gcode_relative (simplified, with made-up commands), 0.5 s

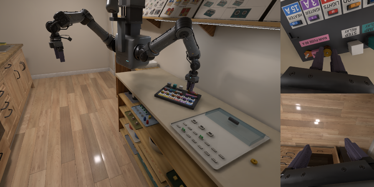R 566 -113 280, 0 0 -100, 0 100 0, 94. L -211 529 61, 0 0 -100, -18 -98 0, 23. Base. Camera 825 1034 572, -60 -64 -47, -75 66 5

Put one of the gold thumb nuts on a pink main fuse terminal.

T2 G91 G1 X-0.1 Y0.4 Z-1.4 A0.0 B0.0 C-1.6 S37.8
